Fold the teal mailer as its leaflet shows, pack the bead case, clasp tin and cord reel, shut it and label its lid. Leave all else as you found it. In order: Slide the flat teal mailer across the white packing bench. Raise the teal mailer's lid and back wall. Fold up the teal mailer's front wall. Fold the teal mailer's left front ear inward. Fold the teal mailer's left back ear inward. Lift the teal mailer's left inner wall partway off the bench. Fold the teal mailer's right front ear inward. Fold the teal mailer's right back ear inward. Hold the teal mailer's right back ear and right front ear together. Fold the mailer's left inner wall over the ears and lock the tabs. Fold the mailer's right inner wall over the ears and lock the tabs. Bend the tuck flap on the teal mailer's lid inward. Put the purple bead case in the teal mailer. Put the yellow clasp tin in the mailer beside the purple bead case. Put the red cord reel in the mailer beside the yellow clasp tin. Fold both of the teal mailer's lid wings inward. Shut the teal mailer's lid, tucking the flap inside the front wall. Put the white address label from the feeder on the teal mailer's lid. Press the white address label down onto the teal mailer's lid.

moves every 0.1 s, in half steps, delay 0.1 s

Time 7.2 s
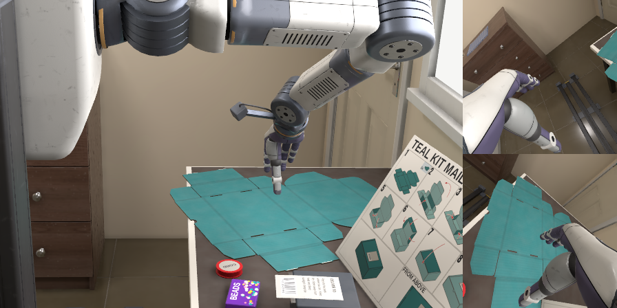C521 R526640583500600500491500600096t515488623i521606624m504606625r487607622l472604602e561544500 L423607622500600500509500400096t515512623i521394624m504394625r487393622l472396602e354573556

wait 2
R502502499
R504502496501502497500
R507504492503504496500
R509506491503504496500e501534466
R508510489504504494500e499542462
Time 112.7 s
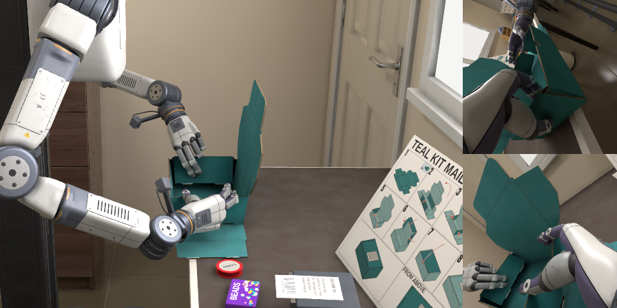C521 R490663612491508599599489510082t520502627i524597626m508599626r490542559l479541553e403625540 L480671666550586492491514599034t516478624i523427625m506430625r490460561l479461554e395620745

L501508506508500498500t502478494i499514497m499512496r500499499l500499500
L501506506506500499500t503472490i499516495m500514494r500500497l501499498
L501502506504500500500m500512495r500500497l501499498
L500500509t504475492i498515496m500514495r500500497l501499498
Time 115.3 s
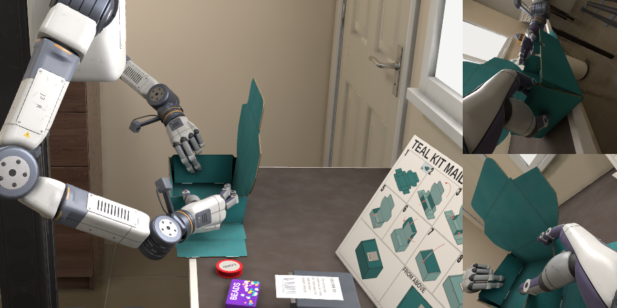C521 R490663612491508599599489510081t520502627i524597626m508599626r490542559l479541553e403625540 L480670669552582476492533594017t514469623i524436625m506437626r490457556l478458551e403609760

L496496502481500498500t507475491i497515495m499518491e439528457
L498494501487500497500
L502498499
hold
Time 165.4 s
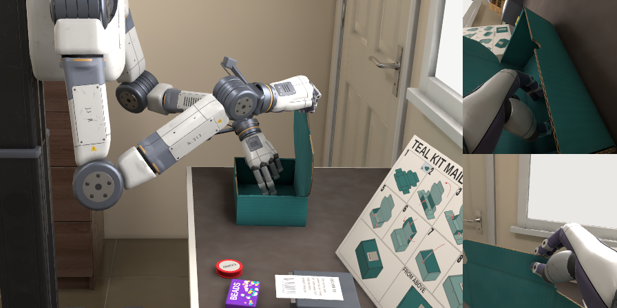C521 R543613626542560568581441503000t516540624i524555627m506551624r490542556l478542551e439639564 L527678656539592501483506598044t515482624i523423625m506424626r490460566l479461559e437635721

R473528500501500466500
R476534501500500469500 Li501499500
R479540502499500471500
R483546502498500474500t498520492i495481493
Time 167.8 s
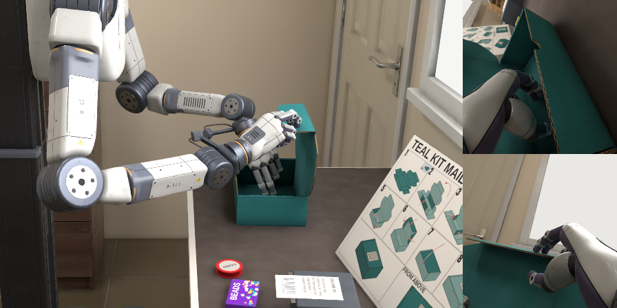C521 R534631625564534569546411501039t515523624i524573626m506580625r490540566l479539559e432629539 L527678656539592502483506598044t515483624i524424625m506424626r490460566l479461559e437635721

R513528503i500502500m500498500
R513528503t500495500i500504499m500499500
R517532503i499504499m500496500 Li500499500
R524536504m499494500 Lt508499500
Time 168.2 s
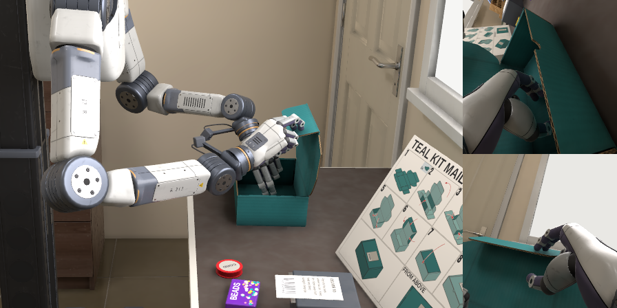C521 R536634626564533569545411501048t515518624i524577625m507586625r490540566l479540559e434629539 L527678656539592501483506598044t515483624i524425626m506424626r490460566l479461559e437635721

R530536503i499500500m499490500
R530532503i500498500m499487499 Li500499500
R513518503m499485499
R492500502m499485498 Lt507499500i500499500
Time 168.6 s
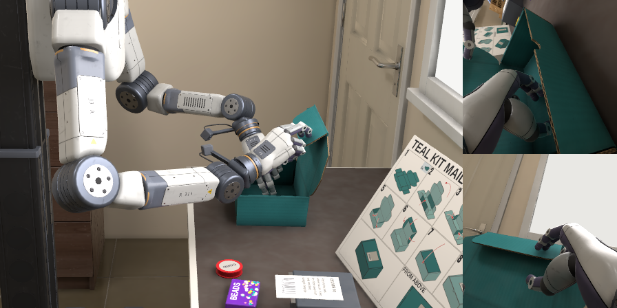C521 R540638626564533569545411501049t515517624i523577625m507586626r490540566l479540559e439629540 L527678656539592501483506598044t515483624i524424625m506424626r490460566l479461559e437635721

R476484501498500505500
R469476500499500507500m499492498
R470468499498500510500m499495499
R476460496500500513500m499497499 Lt507499501
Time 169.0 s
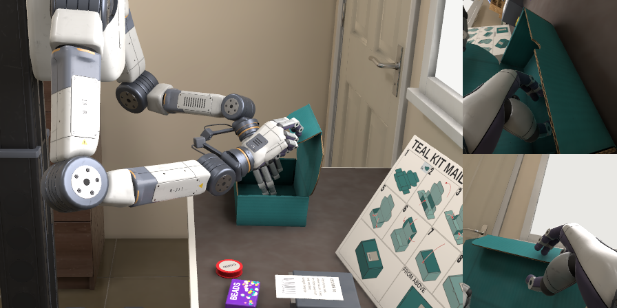C521 R534634626563535569548412502044t515517624i523577625m506575624r490540566l479540559e434629539 L527678656539592501483506598044t515483624i523424625m506424626r490460566l479461559e437635721

R486458485500500518500m499500500
R491462469500500522500i500501500m499502500
R496470451496498524500m500504501 Lt507500501
R499476438494496525500t500498500i500502500m500505501
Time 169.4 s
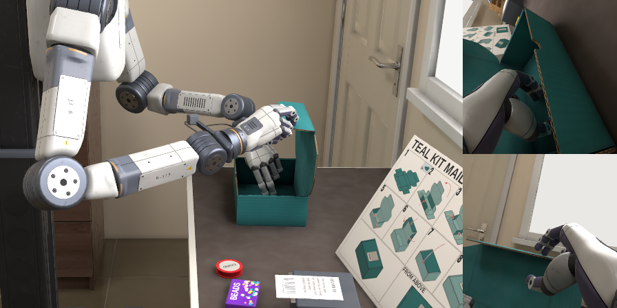C521 R531626621558544569559419502044t515517624i523577625m505576624r490540566l479540559e425629539 L527678656539592501483506598044t515482624i524423625m506424626r490460566l479461559e437635721

R502484423492494529500m501505501
R503492411488492530500t500498500e511426405
R504496404485490534500m501500500e526394385 Lt507500500
R505498411486490531500e535374385
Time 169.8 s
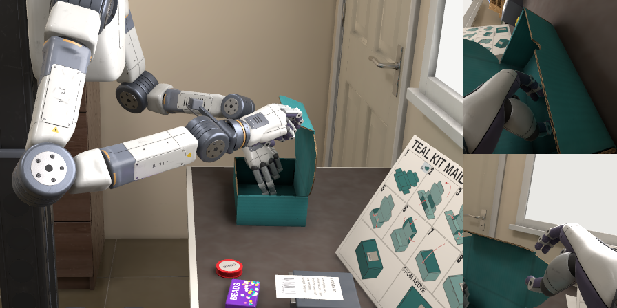C521 R530624603541561567575435513050t515515624i523578625m506581625r490540566l479540559e425614520 L527678656539592502483506598044t515483625i524423625m506424626r490460566l479461559e437635721

R505496442492494520500 Li500501500
hold
hold
hold
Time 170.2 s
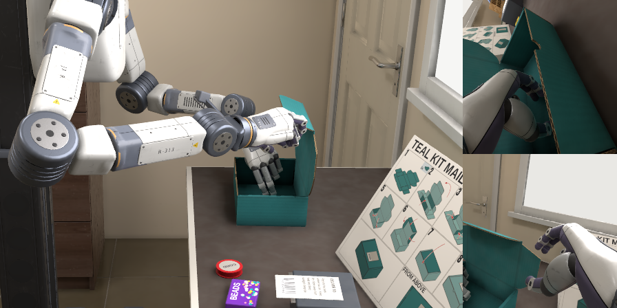C521 R530623595534567566580443517049t515515624i523578625m506580625r490540566l479540559e429602510 L527678656539592501483506598044t514483624i523424625m506424626r490460566l479461559e437636721

hold
hold
hold
R503504501
hold
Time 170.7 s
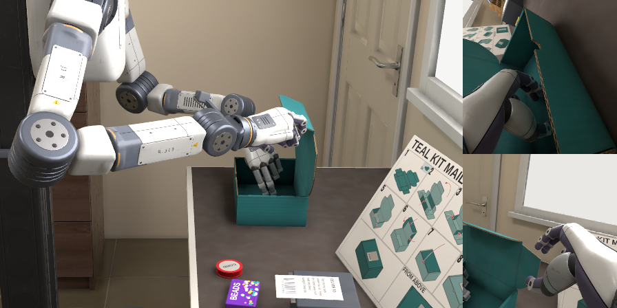C521 R530623595534567566580442517049t515515624i523578625m507580625r490540566l479540559e429602511 L527678656539592501483506598044t514483624i524424625m506424626r490460566l479461559e437636721

hold
Lt506499500
hold
Li501501500
R499514485494502505500t500498500i500503500m500501500 L499512503
R490532458487510513500 L499500503t506498501
